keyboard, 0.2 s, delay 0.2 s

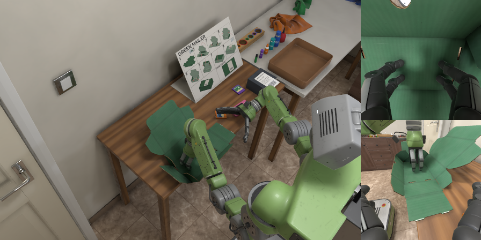R 240 1334 997, -78 34 -53, -57 -5 82, 126, tips 18 -101 127, 18 102 129, -18 102 129, -18 -102 129. L 63 1385 841, 0 100 1, -67 0 -75, 69, tips 19 43 147, 18 -43 146, -18 -43 147, -18 43 146. Base. Camera 2182, 0 79 61, 100 0 0

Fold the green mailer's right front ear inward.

R> a10 f7 s8 i3 j2 L> z5 index 0 -1 1
